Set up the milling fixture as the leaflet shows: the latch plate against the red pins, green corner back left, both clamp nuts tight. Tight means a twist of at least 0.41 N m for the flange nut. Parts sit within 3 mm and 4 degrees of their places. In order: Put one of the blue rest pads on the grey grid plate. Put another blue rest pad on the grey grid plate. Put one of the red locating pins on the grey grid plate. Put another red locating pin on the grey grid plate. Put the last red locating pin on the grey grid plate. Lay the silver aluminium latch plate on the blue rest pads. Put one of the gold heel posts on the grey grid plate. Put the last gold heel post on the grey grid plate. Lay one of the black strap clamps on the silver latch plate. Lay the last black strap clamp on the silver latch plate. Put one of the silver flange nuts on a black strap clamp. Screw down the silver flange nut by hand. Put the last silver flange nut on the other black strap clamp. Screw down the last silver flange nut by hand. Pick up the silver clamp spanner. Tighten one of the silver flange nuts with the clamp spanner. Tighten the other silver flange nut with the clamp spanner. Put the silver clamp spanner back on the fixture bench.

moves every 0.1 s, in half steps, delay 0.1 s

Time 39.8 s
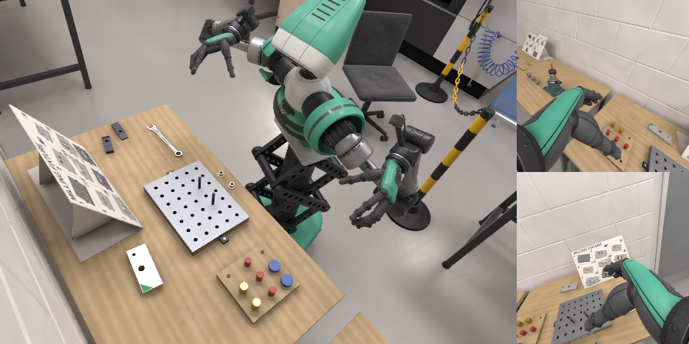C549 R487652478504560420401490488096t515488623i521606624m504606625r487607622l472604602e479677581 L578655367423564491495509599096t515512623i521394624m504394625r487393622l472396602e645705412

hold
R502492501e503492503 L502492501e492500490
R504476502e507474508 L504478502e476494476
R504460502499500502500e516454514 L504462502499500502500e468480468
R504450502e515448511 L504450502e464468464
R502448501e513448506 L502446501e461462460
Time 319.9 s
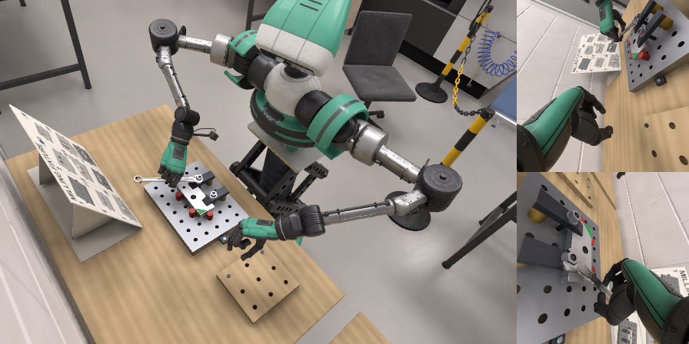C549 R459725424463592491514496401005t518533606i518559608m507545562r490543556l478542550e442658528 L517706355459582460586521454016t515475624i515432626m506456574r490460566l478461560e636652380

R498498499
R493498497
R489498495
R485498493
R484498493
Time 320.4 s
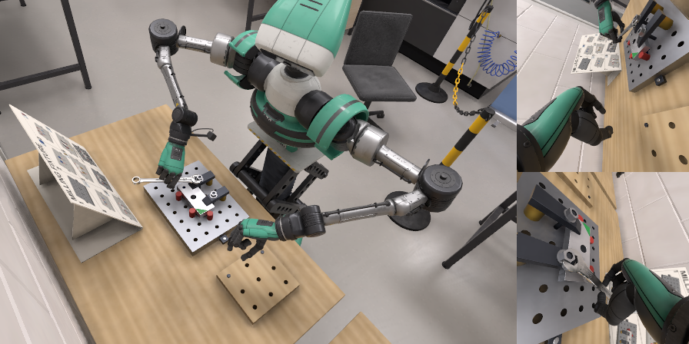C549 R457725423463592491514496401005t518533606i518559608m507545562r490543556l478542550e442657528 L517706355459582460586521454016t515475624i515432626m506456574r490460566l478461560e636652380

R483498490
R482496492
R484492493
R487488494
R491486496
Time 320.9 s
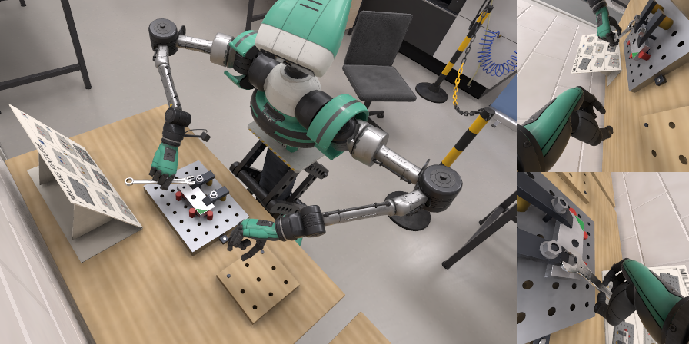C549 R452724421463592491514496401005t518533606i518559608m507545562r490543556l478542550e442657527 L517706355459582460586521454016t515475624i515432626m506456574r490460566l478461560e636652380

R496486498
R498490499
hold
hold
hold
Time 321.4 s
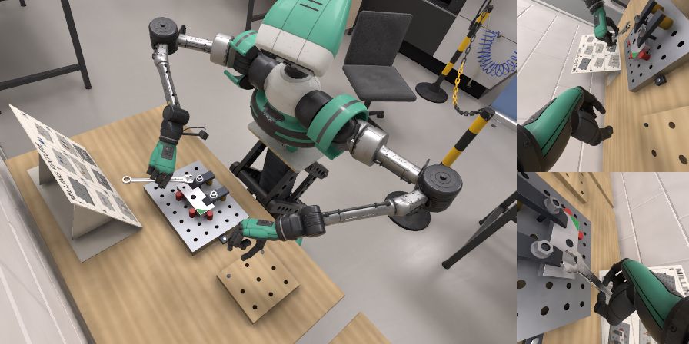C549 R451722420463592491514496401005t518533606i518559608m507545562r490543556l478542550e442656527 L517706355459582460586521454016t515475624i515432626m506456574r490460566l478461560e636652380

hold
R501486513
R497474525500498500500e506486531
R497480531500486500500e509484543
R497496531501472498500
R495504531501466498500
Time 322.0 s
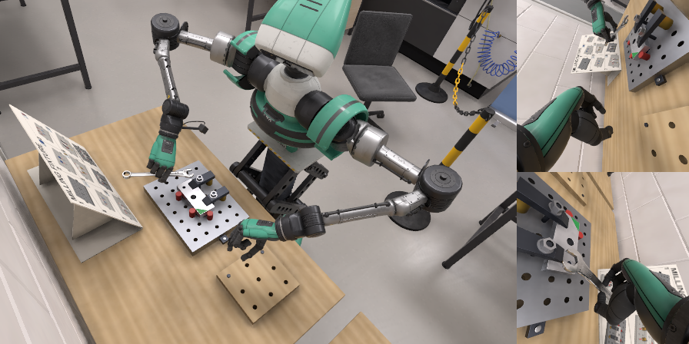C549 R451718425464592488521496402005t518533606i518559608m507545562r490543556l478542550e443653535 L517706355459582460586521454016t515475624i515432626m506456574r490460566l478461560e636652380

R494506532501464498500
R495508535502464501500
R494508537500462500500
R495510541501462498500
R493510545501464498500
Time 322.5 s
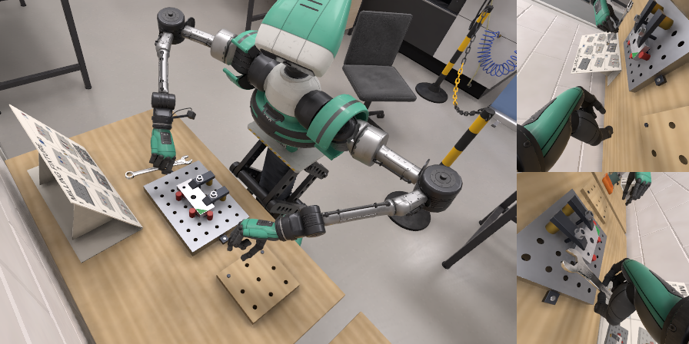C549 R450720433469593478550496413005t518533606i518559608m507545562r490543556l478542550e446654544 L517706355459582460586521454016t515475624i515432626m506456574r490460566l478461560e636652380

R493512545502462501500
R494512543502462501500
R494512543501462498500
R494510543501462498500
R493512545500462500500
